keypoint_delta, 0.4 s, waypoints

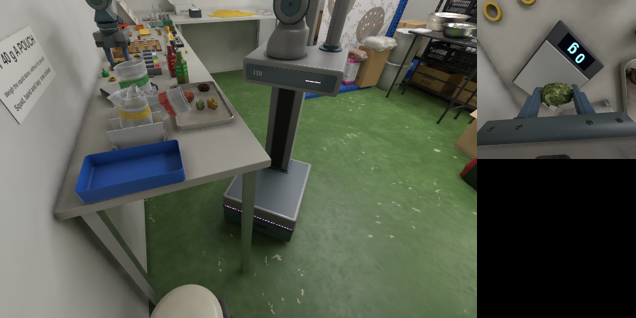R -473 297 908, -1 100 0, 100 1 8, 51. Base. Camera 1236, 0 66 75, 100 0 0

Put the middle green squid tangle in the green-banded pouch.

R577416402515501473488500528 B500500500
